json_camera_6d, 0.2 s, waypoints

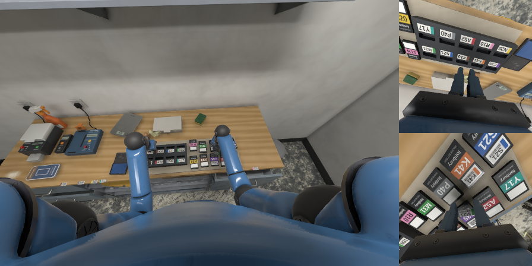R 120 115 882, 1 54 84, 89 38 -25, 37. L -270 92 755, -4 27 96, -99 12 -7, 13. Base. Camera 869, 0 -54 -84
{"right": {"position": [0.120, 0.115, 0.882], "rotation": [0.453, -0.751, 0.481, 0.892, 0.375, -0.253], "gripper": 0.037}, "left": {"position": [-0.270, 0.092, 0.755], "rotation": [0.131, 0.957, -0.260, -0.991, 0.116, -0.072], "gripper": 0.013}, "base": [0.000, 0.000, 0.000]}

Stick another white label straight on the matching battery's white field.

{"right": {"position": [0.063, 0.104, 0.887], "rotation": [0.124, -0.834, 0.537, 0.992, 0.103, -0.069], "gripper": 0.034}, "left": {"position": [-0.270, 0.092, 0.755], "rotation": [0.131, 0.957, -0.260, -0.991, 0.116, -0.071], "gripper": 0.013}, "base": [0.000, 0.000, 0.000]}
